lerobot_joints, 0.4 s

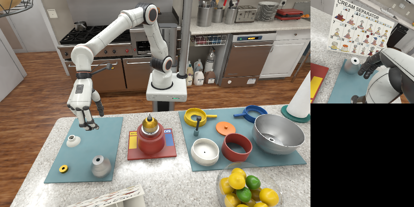R joints 36 15 93 18 56 -60, 623 -268 1101, -1 15 -99, 100 -9 -2, 60, tips 22 26 177, 34 107 178, 9 109 178, -14 57 94, -30 55 85. Torso joints 529. Base. Camera 1152 64 1653, -76 -9 -64, -9 100 -3
{"j1.pos": 36.4, "j2.pos": 15.3, "j3.pos": 93.0, "j4.pos": 18.1, "j5.pos": 56.2, "j6.pos": -60.5, "grip.pos": 44, "thumb_x.pos": 21.5, "thumb_y.pos": 26.4, "thumb_z.pos": 176.5, "index_x.pos": 33.6, "index_y.pos": 107.4, "index_z.pos": 178.0, "middle_x.pos": 9.2, "middle_y.pos": 108.9, "middle_z.pos": 177.7, "ring_x.pos": -13.8, "ring_y.pos": 57.1, "ring_z.pos": 93.9, "little_x.pos": -29.9, "little_y.pos": 55.1, "little_z.pos": 84.7, "t1.pos": 529.4, "forward.pos": 0.0, "left.pos": 0.0, "turn_left.pos": 0.0}

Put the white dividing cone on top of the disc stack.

{"j1.pos": 42.6, "j2.pos": 25.3, "j3.pos": 85.3, "j4.pos": 20.5, "j5.pos": 53.6, "j6.pos": -69.3, "grip.pos": 41, "thumb_x.pos": 21.5, "thumb_y.pos": 26.2, "thumb_z.pos": 176.6, "index_x.pos": 33.6, "index_y.pos": 105.3, "index_z.pos": 178.0, "middle_x.pos": 9.2, "middle_y.pos": 105.0, "middle_z.pos": 177.8, "ring_x.pos": -14.8, "ring_y.pos": 57.1, "ring_z.pos": 93.9, "little_x.pos": -29.9, "little_y.pos": 56.1, "little_z.pos": 84.7, "t1.pos": 529.4, "forward.pos": 0.0, "left.pos": 0.0, "turn_left.pos": 0.0}
